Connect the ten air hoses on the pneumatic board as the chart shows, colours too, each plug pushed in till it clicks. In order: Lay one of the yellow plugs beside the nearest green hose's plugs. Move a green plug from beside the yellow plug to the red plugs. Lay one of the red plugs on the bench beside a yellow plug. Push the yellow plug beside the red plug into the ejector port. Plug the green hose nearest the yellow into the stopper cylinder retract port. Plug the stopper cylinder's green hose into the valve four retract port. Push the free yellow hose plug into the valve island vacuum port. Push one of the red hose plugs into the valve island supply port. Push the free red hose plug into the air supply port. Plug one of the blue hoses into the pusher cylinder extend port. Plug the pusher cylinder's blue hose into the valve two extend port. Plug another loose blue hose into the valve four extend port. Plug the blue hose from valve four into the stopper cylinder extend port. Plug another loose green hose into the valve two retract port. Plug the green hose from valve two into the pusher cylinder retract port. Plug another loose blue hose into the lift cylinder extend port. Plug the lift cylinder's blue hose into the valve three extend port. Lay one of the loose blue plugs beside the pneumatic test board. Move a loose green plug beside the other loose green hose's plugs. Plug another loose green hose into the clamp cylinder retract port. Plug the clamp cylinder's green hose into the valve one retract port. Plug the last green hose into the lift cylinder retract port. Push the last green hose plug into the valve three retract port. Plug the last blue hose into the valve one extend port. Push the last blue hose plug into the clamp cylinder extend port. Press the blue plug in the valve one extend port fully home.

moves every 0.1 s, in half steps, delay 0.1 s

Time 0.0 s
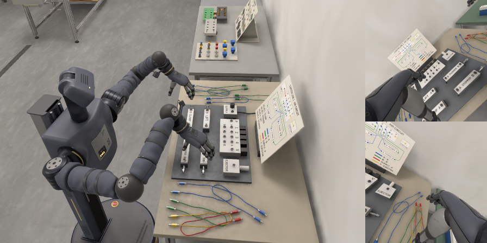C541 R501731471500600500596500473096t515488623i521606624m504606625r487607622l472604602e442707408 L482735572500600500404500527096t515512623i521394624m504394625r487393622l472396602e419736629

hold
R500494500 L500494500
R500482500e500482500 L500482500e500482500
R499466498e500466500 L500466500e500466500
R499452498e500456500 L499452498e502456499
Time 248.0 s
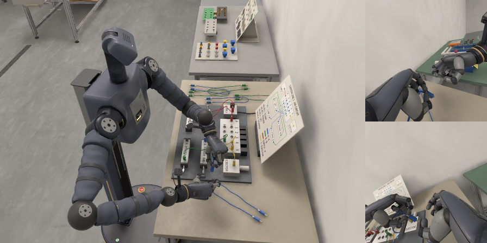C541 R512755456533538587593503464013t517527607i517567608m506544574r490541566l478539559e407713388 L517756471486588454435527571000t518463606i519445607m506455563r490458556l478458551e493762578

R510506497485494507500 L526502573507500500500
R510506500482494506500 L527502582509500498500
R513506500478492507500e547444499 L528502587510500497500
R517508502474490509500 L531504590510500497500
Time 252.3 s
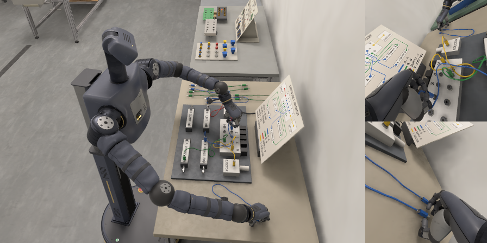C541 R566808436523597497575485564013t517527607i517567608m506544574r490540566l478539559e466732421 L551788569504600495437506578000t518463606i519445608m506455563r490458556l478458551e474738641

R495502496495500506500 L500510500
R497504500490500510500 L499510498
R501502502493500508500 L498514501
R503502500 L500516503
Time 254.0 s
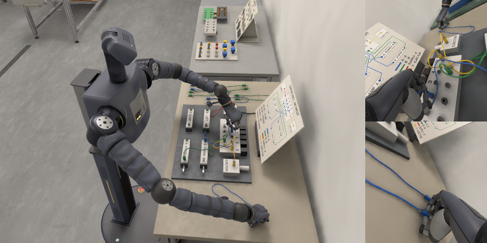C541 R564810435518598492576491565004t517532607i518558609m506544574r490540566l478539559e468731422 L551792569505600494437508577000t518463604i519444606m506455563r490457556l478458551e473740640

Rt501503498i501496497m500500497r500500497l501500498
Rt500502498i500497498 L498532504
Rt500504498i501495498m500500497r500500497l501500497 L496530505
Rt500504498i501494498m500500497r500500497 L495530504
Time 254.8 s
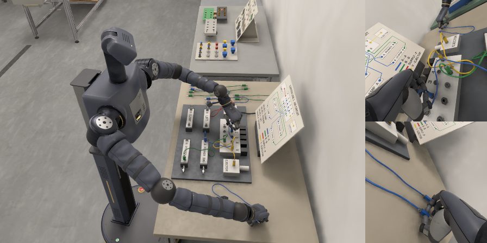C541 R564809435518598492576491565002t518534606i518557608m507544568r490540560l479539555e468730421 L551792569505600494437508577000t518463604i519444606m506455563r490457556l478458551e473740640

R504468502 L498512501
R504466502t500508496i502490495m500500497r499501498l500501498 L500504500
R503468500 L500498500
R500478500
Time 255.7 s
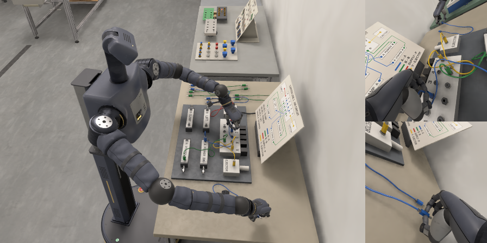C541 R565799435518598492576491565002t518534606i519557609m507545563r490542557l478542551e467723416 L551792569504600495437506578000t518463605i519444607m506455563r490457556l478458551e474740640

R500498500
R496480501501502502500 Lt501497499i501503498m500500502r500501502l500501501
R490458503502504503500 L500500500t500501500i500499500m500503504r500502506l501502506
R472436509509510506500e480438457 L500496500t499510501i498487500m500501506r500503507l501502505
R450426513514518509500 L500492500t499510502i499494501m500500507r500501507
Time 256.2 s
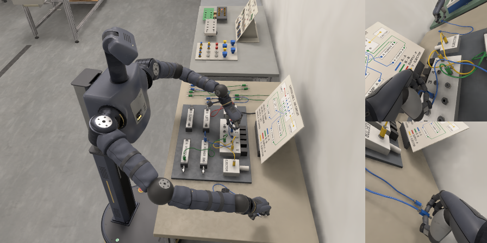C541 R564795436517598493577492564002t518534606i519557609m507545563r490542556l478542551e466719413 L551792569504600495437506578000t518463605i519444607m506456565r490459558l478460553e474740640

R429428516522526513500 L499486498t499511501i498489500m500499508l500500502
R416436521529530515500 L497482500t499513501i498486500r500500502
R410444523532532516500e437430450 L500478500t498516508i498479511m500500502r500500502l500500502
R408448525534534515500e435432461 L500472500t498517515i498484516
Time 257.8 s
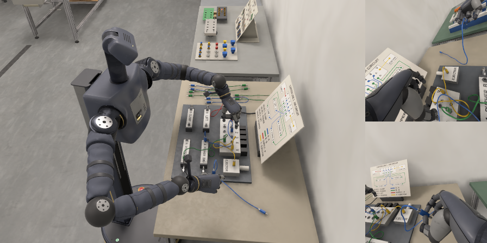C541 R518761463522561576597496475002t518534606i519557609m507545563r490542556l478542551e420712389 L543762544499599486437510577047t515496623i515412623m506457574r490460566l479461559e485740632

R494496522526516498500 L459476383486502505500t501489485i501509489
R498498514519512498500 L459476380486502505500t501490490i501509497
R499500506t501507497i502490493 L461476379488500507500t501491497i502511500
R498500501504502499500 L461476379488500507500t501490499i501505500
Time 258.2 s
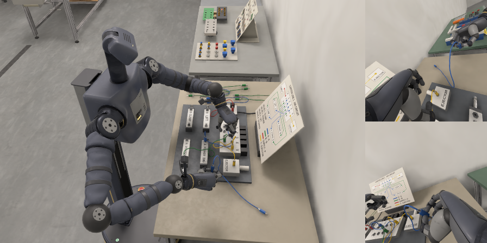C541 R517759468532546583593502463002t518534606i519557609m507545563r490542556l478542551e414725391 L534757518495597477437515576026t516482607i516426608m506457574r490460566l479461559e494749614

L459476380486502505500t500495500
L459476383486502505500t500501500i500502499m500500499r500500499
L463478392486500505500t500505500i500502500m500499500
L467482404488500504500t500498500
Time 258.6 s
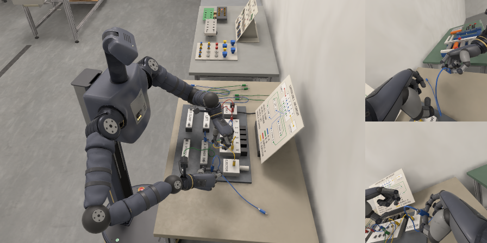C541 R517759468533544583592502462002t518534606i521556609m507545563r490542556l478542551e414726392 L525751491490594468437518575015t517474606i517432607m506457574r490460566l479461559e500754591

L474486427492500503500m500500501
L481488449494500502500
L489494473t500499499i500503499
Lt501497498i501506498m500500497r500499498l500500498
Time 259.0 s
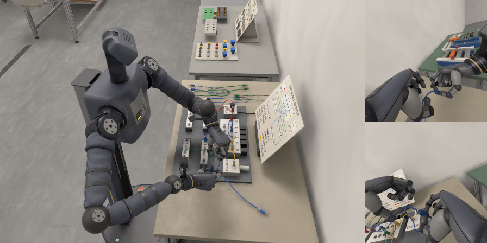C541 R517759468533544583592502462002t518534607i521556608m507545563r490542556l478542551e414726392 L519748474487592462436521574013t517473606i518434608m506456574r490460566l479461559e501755576

Lt501500500i500501500m500500499r500500501l500501500
Lt500500501i499498501m500500501r500500501l500500501
hold
Lm500500501
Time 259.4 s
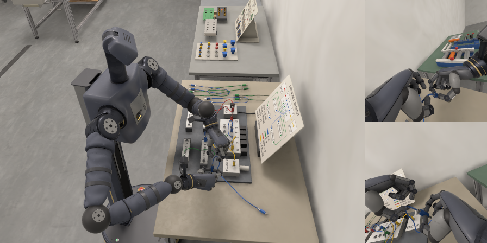C541 R517759469533544583593502462002t518534607i521556608m507545563r490542556l478542551e414726392 L519748473487592462436522574010t518472606i518436607m506457573r490460566l479461559e501755575

hold
hold
L496506495501498494500
L490512490502498489500
L486520485500496487500
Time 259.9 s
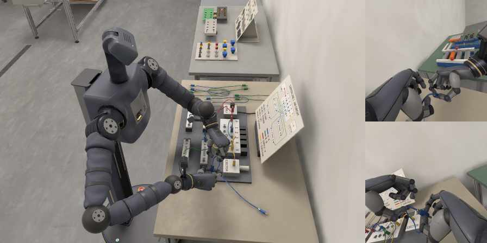C541 R517759468533544583593502462002t518534607i521556608m507545563r490542556l478542551e414726392 L519748473489592462436523573011t517472606i517435608m506457574r490460566l479461560e500755575

L486526485500496490500t500496500i500504500e490510500
Rt502508496 L492524489500498493500t500498499i500502499m500500499e495504504
L498516494t500497500i500503500m500499500
L500510497t500499499i500502499m500499500
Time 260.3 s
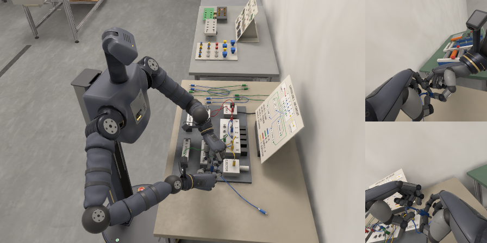C541 R516759468533544583593502462002t518534607i521556608m507545563r490542556l478542551e414726392 L517753469497592462436527572008t517470606i518437608m506457574r490460566l479461560e498757575

Lt501497499i501504499m500500498r500500498l500500498
Lt500501500i500501500m500500501r500500499l500501500
Lt500499500i500503500m500501500r500500499l500500499
Lt500499501i500502501m500500501r500500501l500500501
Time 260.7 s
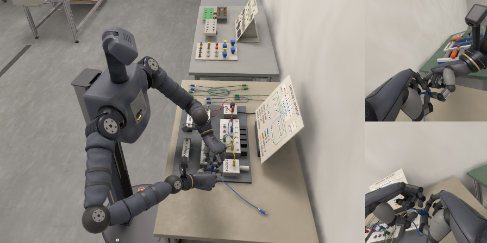C541 R516759468533544583593502462002t519534606i521556608m507545563r490542556l478542551e414726392 L517754469497592462436528572005t518468605i518440607m506456573r490460565l479461559e498757575

Lt500499500i500501500
Lt500496499i500504499m500500499r500500499l501500499
Lt500499500i500501500m500500501r500500501l501500500
L499504498t500497499i500503499m500500499r500500499l500500499
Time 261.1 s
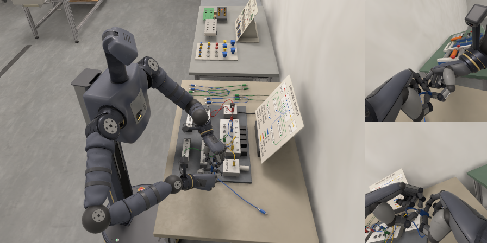C541 R517759468533544583593502462002t519534606i521556608m507545563r490542556l478542551e414726392 L517754469497592462436528572003t518466606i518441607m506456573r490460565l479461559e498757575

L499508498t500501500i500501500m500500501r500500501l500500501
L499506498t500498499i500503499m500500499r500500499l500500499
Lt501496498i501504498m500500497r500500497l501500497
R501498502 Lt501494498i501505498
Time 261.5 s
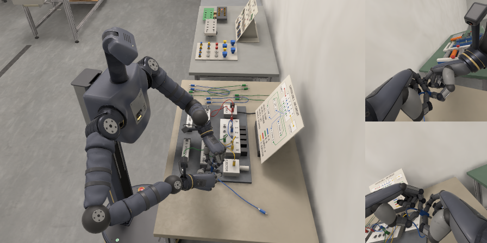C541 R516759468533544583592502462002t519534607i521556608m507545563r490542556l478542551e414726392 L517755469497592462436528572000t518465605i519444607m507457573r490460565l479461559e498758575

Lt501494498i501505498m500500497r500500497
Lm500500497r500500497l500500498
Lm500500497l500500498
Lt500494498m500500497r500500497l500499498
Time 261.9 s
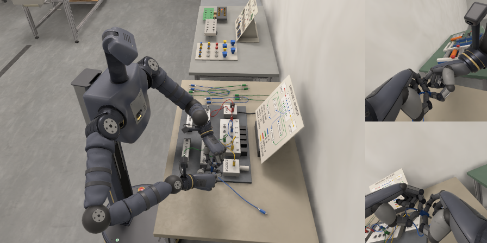C541 R517759468533544583593502462002t519534607i521556608m507545563r490542556l478542551e414726392 L517755469497592462436528572000t518464605i519445607m507456570r490460561l479461556e498758575

Li501506498m500500497r500499497l501499498
hold
L500502500m500500497l500499498
Lm500500497r499499498
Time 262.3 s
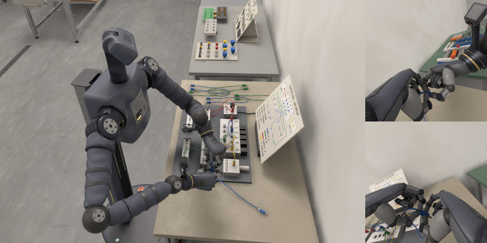C541 R517759468533544583593502462002t519534607i521556608m507545563r490542556l478542551e414726392 L517755469497592462436528572000t518464606i519445607m507456566r491459558l479460552e498758575

hold
hold
Lm500499498r500498499l500499499
hold
Rt501505498i499493496
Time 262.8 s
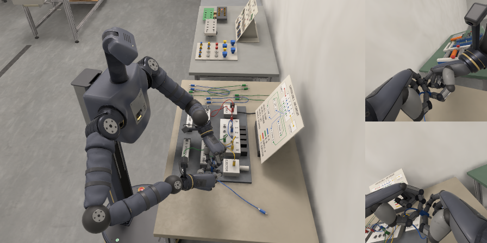C541 R517759468533544584592502462002t519534607i521556608m507545563r490542556l478542551e414726392 L517755469497592462436528572000t518464606i519445607m507455563r490458556l478458551e498758575

Rt501501499i500498499
Rt500499500i500501500
Rt501497500i501502500
Rt500496500i500504499
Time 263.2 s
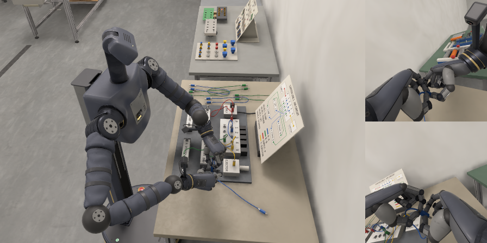C541 R517759469533544584593502462003t518533607i520557609m507545563r490542556l478542551e414726392 L517755469497592462436528572000t518464606i519445607m507455563r490457556l478458551e498758575

Rt500495501i500507500m500500501r500500501l500500501 Lt500496498i500504498
Rt499496500i499507500m500499505r500499502 Lt500497499i500503499m500501501r500500501l500500501
Rt499499500i498505500m500498507r500498506l501498505 Lm500501502l501501502
Rm500499507r500499504l500499503 Lm500501502r500501502
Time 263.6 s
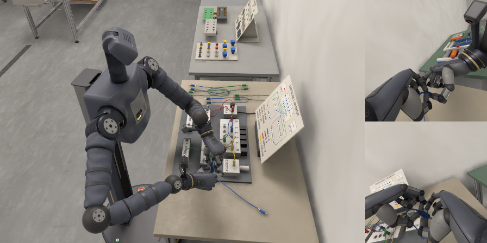C541 R517759469533544584593502462012t518527607i520565608m507544566r490542558l478542552e414726392 L517755469497592462436528572000t518464606i519445608m507455563r490457556l478458551e498758575

Ri498500500m500500506l501497504 Lm500500502
R498498497t500499500i499501500r500500502l501498503
R493492485 Lt500496498
R487482467m500500501r500500502 Li501504498
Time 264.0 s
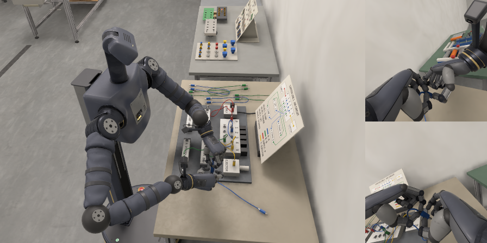C541 R516759468533544584593502462012t518527607i518566608m507543573r490541562l479538557e413726392 L517755469497592462436528572000t518464606i519445608m507455565r490458558l479459553e498758575

R479472443497500500500r500500502l500500501
R488470434490502503500r500500502 L502500506
R525490451470504507500r500500502l500501501 L508500524m500500499
R565514473453504511500 L520502545t500495498r500499499
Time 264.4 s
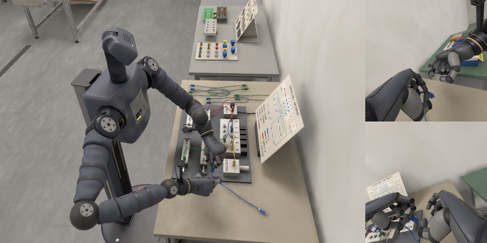C541 R514754456534550580592501461013t518527607i518567608m507543574r490541565l479538559e408714388 L517755470497592462437528572000t518464606i519445608m507455565r490458558l479459553e498758575

R589528488445494514500l500501501e606488507 L532508571l500500499
R596530490447482516500 L539512591
R593526490450472513500 L543512603i500505497m500500499l500499499
R584528489453466511500 L542510609r499500499
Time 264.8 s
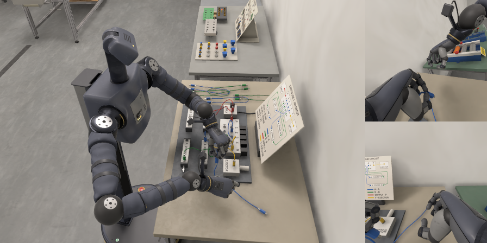C541 R530760452524576560594497466013t518527607i518567608m506543574r490541566l479539560e428710390 L523757483497592462436528572000t518463606i519445608m507455564r490457557l479459552e497757590

R583532487454464505500 L542510609
R583538490454462500500 L545512609
R581548491456460495500 L545514609
R578554491456460491500 L544512607
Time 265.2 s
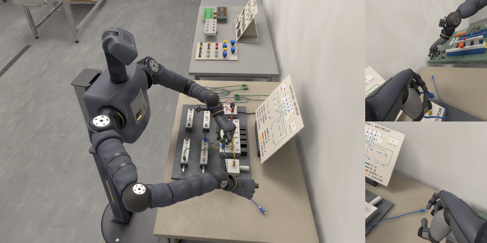C541 R550769448506595531600494498013t518527607i518567608m506543574r490541566l479539560e450706398 L533760510497592462437528572000t518464606i519445608m507455563r489457556l478458551e492751613

R574560489458460487500 L538510597
R570564490461460482500 L531508580
R564572492465464481500 L524508557
R556576490471470482500 L516504538
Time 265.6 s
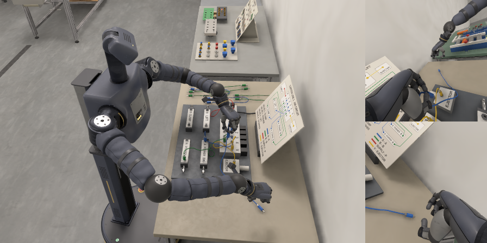C541 R566782445511599504594489531013t518527607i518567608m506543574r490541566l479539560e465711410 L541762529497592462436528572000t518464606i519445608m507455563r489457556l478458551e486742630

R542576493478478484500 L508502517
R528572494486484488500 L501500504500500500500
R515560496493492490500
R505546496496496495500
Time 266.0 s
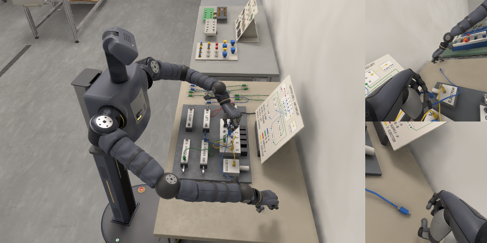C541 R575798444520598493587486547013t518527607i518567608m506543574r490541566l479539560e472724422 L543762533497592462437528572000t518464606i519445608m507455563r489457556l478458551e484740634

hold
R499508498 L500500500
hold
hold
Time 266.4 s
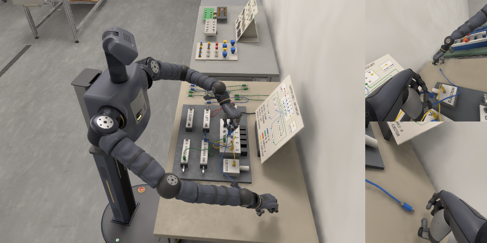C541 R576802443521597492586485548013t518527607i518567608m506543574r490541566l479539560e472729426 L542762533497592462437528572000t518464606i519445608m507455563r489457556l478458551e484740634

hold
hold
hold
R493502520495496506500e510484503
R486508541491490514500e517476512
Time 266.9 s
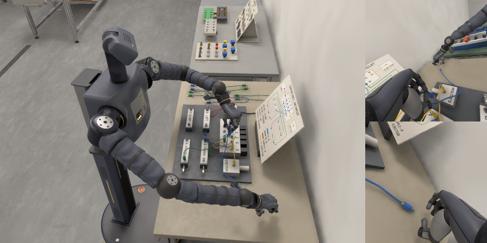C541 R576802443521597492586485548013t518527607i518567608m506543574r490541566l479539560e472729426 L542762533497592462437528572000t518464606i519445608m507455563r489457556l478458551e484740633

R484516548491488517500
R483524541489490516500
R491528524493494510500
R498526507
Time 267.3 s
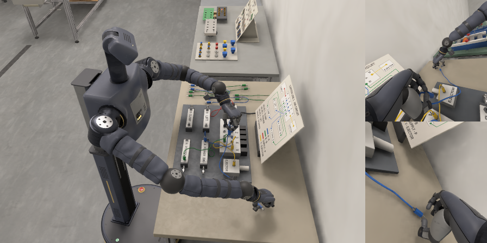C541 R572806452511598486583498555013t518527607i518567608m506543574r490541566l479539560e476726430 L543762533497592462437528572000t518464606i519445608m507455563r489457556l478458551e484740633

R497520500
R500510500
R501504502
hold
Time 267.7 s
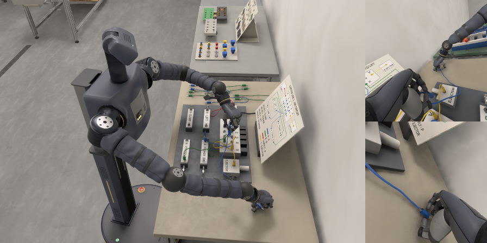C541 R572810453510598485583500556013t518527607i518567608m506543574r490541566l479539560e477729434 L542762533497592462437528572000t518464606i519445608m507455563r489457556l478458551e484740633

R499500498
Rt500505500i500495500
hold
Ri501495500
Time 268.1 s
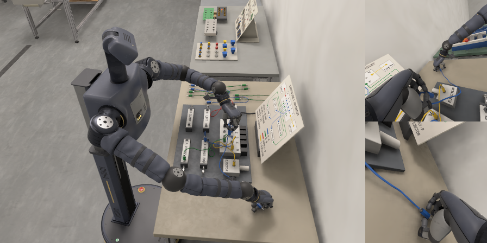C541 R572810453510598485583500556012t518528607i518566608m506543574r490541566l479539560e477729434 L543762533497592462437528572000t518464606i519445608m507455563r489457556l478458551e484740633

Rt500502500i501494500
hold
Rt500502500i500494500
Rt500500499i500498499
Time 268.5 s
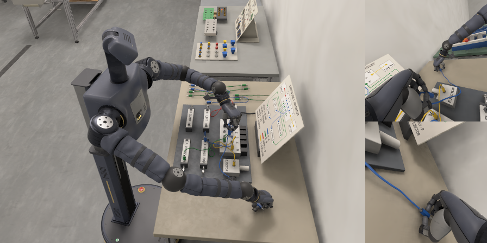C541 R572810453510598485583500556004t518532607i519559609m507543574r490541566l479539560e477729434 L542762533497592462437528572000t518464606i519445608m507455563r489457556l478458551e484740633

Rt500503497i501496497m500500498r500500498l500500498
Rt501507496i502493495m500500497r500500497l501500497
Rt501508496m500500497
R500498500t500508497i501491496m500500497r500500497l501501497
